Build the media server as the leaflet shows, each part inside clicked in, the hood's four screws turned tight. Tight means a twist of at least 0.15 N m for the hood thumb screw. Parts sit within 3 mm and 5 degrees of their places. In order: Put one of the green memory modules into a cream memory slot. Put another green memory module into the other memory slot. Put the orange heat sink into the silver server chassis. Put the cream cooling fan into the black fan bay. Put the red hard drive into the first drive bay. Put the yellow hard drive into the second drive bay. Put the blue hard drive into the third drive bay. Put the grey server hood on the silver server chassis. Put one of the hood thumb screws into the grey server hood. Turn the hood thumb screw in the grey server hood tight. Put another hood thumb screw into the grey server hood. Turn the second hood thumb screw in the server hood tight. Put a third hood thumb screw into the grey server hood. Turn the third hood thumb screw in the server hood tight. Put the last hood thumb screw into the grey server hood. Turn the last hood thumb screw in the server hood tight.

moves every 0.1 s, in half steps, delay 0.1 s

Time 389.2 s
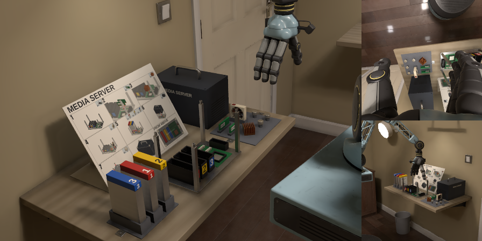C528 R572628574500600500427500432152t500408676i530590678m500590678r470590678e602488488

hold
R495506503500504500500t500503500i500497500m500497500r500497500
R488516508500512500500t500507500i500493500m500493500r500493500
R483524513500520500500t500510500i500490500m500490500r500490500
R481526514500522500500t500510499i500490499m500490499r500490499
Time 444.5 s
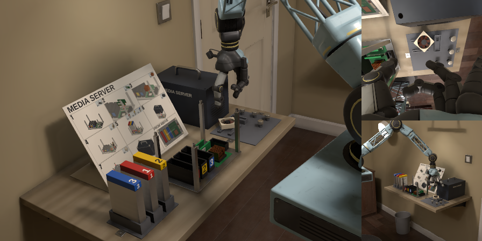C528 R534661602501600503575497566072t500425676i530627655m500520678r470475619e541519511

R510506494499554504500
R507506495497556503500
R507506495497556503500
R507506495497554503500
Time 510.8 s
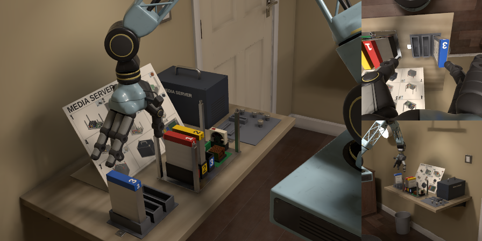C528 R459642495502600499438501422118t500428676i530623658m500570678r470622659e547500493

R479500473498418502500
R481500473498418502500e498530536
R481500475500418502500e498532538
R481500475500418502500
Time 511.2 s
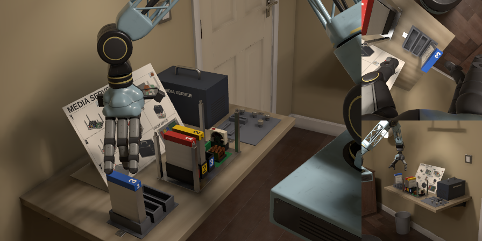C528 R455642490502600499489499401118t500428676i530623658m500570678r470622659e547505500

R479500473498418502500
R481502473498418502500
R481506475498418502500
R481514475498422502500
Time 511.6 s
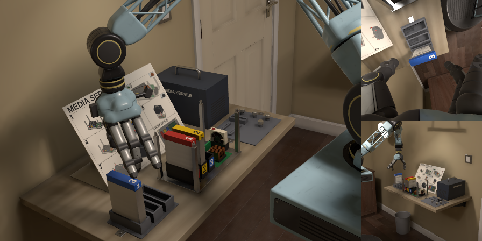C528 R451643484502600499557498418118t500428676i530623658m500570678r470622659e545512508

R487530483500448502500
R495542493500476500500
R500530498500492500500e487522514
hold
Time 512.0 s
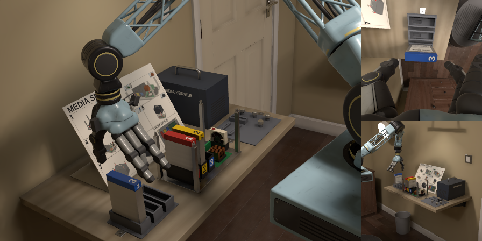C528 R448649481502600499581498441118t500428676i530623658m500570678r470622659e541520513

R500500500
hold
R500502500
R500514500
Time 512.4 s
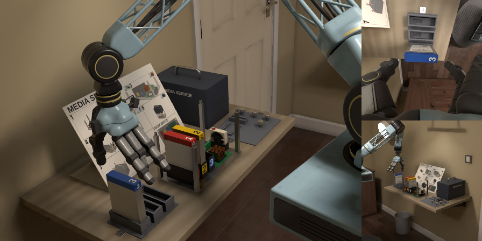C528 R448650481502600499581498441118t500428676i530623658m500570678r470622659e541521514

R498526500
R498534500500502500500
R500536500
R502530500
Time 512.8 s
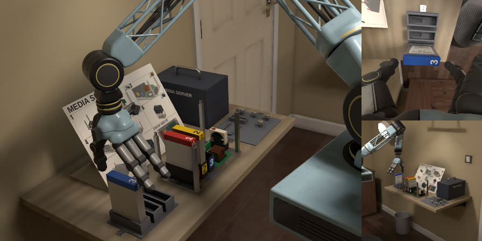C528 R448656481502600499580498440118t500428676i530623658m500570678r470622659e538524515

R500522500
R500512500
hold
hold
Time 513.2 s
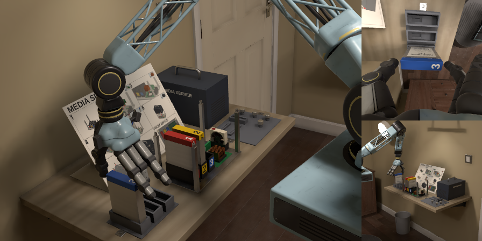C528 R448660481502600499580498440118t500428676i530623658m500570678r470622659e536526515

hold
Rt500503500m500497500r500503497
Rt500505500m500496500
Rm500496500
Rm500496500r500503497
Rt500502500m500496500
Rt500502500m500495500
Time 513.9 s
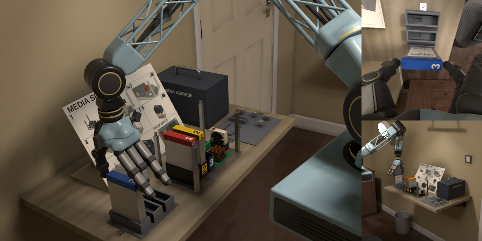C528 R448660481502600499580498440110t500432676i530623658m500566678r470621660e536526515

Rt500503500m500495500
Rt500503500m500495500
Rt500504500m500495500
Rm500501500
